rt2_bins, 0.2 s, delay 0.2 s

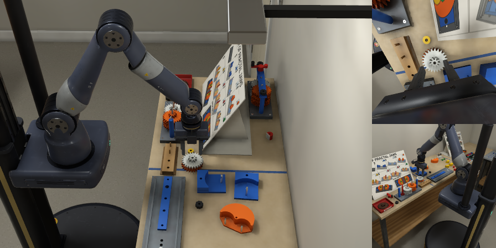R 480 29 870, 0 1 -100, 100 5 0, 48. Base. Camera 527 -1120 2022, -4 75 -67, 100 4 -2

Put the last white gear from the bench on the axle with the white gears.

0 128 128 125 128 128 128 157 128 128 128
